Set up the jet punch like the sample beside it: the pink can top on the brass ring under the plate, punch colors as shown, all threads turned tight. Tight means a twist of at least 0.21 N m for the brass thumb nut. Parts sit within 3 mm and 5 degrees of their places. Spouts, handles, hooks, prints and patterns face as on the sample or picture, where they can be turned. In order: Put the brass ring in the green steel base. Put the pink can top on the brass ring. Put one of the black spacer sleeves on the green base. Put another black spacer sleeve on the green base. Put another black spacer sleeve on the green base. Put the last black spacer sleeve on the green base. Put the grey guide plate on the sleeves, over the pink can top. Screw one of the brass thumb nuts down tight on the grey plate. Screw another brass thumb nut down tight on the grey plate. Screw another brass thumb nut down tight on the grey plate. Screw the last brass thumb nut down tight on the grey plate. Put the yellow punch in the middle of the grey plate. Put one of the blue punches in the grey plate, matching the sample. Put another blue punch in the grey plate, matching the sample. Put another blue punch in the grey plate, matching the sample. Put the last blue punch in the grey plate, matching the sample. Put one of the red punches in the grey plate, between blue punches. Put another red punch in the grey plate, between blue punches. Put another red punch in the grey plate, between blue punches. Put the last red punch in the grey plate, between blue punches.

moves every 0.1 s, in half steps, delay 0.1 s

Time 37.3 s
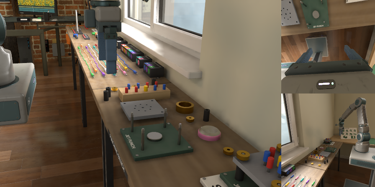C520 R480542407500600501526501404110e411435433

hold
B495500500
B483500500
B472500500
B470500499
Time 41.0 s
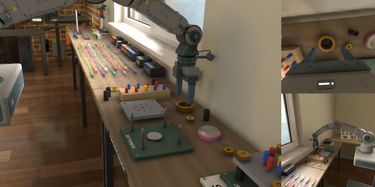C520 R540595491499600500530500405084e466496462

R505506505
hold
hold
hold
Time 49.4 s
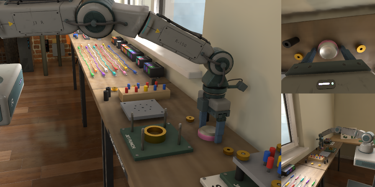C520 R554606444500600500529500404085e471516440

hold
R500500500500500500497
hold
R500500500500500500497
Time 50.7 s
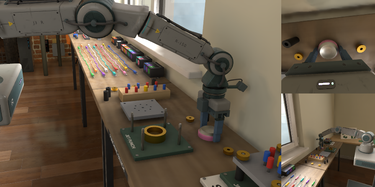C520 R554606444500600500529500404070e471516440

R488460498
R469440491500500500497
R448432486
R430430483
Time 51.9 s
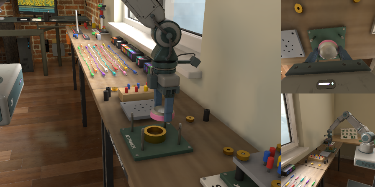C520 R513589434500600500529500404070e450467430

R482544497
R494526499
hold
hold
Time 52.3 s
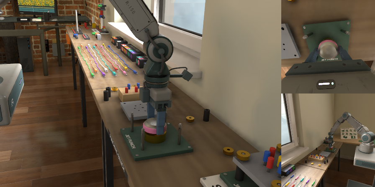C520 R510595434500600500529500404070e452470428

hold
R500504500500508500500
R500508500500518500500
R500512500500522500500
R502514500500518500500
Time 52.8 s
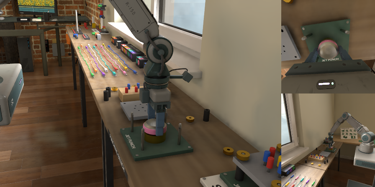C520 R510596434500600500523500403070e452470429

R502516502500510500500
R500514502500504500500
R500512500
R500510500
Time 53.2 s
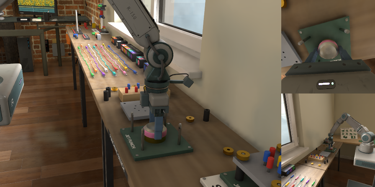C520 R511599434500600500514500401070e454472430

hold
hold
hold
R498500498500494500500
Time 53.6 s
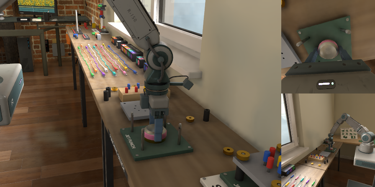C520 R511600434500600500514500401070e455473430

R498500498500488500500
R500500498500490500500
R500500500
hold
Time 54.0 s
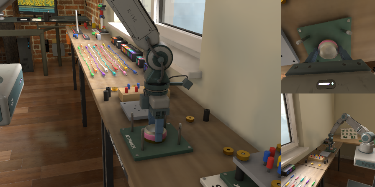C520 R510600434500600500520500402070e454473430

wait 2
R500500500500506500500
R500500500500512500500
R500500502500510500500
hold
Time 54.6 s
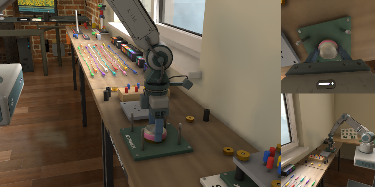C520 R510600434500600500515500401070e455473430

hold
hold
hold
R500500498500494500500
R500500498500488500500
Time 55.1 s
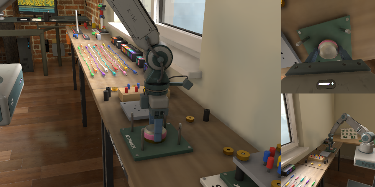C520 R510600434500600500514500401070e455473430

hold
hold
hold
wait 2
R500500502500506500500
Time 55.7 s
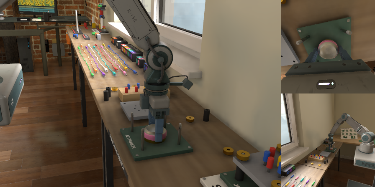C520 R510600434500600500519500402070e454473430

R500500502500512500500
hold
hold
hold
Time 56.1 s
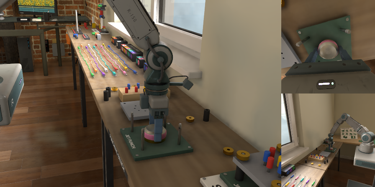C520 R510600434500600500514500401070e455473430

hold
hold
R500500498500494500500
R500500498500488500500
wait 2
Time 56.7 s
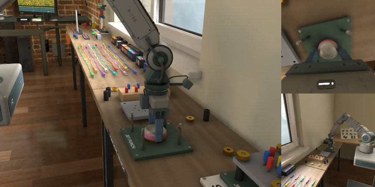C520 R510600434500600500519500402070e455473430

hold
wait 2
R500500502500506500500
R500500502500512500500
hold
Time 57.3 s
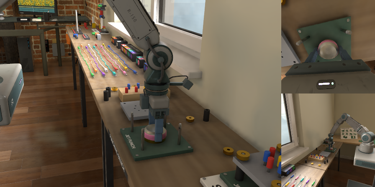C520 R510600434500600500516500401070e455473430

hold
hold
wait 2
R500500498500494500500
R500500498500488500500
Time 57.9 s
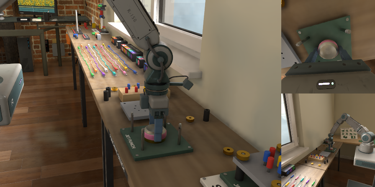C520 R510600434500600500514500401070e455473430

hold
hold
hold
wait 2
R500500502500506500500
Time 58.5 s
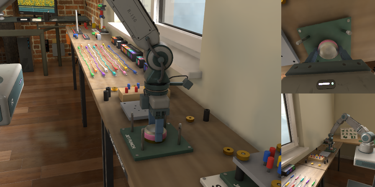C520 R510600434500600500519500402070e455473430

R500500502500512500500
hold
hold
hold
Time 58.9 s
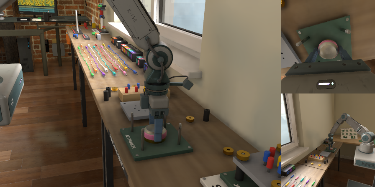C520 R510600434500600500514500401070e455473430

hold
hold
R500500500500494500500
R498500500500488500500
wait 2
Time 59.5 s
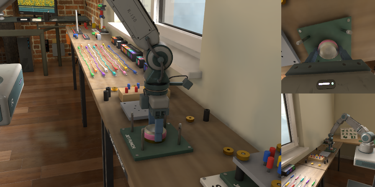C520 R510600434500600500519500402070e454473430

R500500500
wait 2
R500500500500506500500
R500500500500512500500
hold
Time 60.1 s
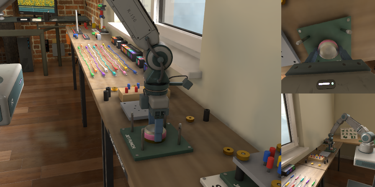C520 R510600434500600500515500401070e455473430

hold
hold
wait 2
R500500500500494500500
R500500500500488500500
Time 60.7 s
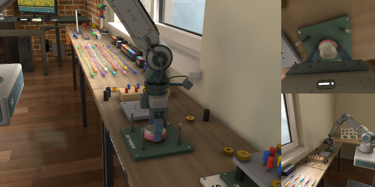C520 R510600434500600500514500401070e455473430

hold
hold
R500500500
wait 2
R500500500500504500500
R500500500500510500500
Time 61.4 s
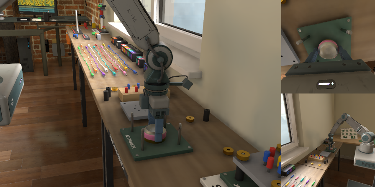C520 R510600434500600500519500402070e454473430

hold
hold
hold
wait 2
R500500500500500500512
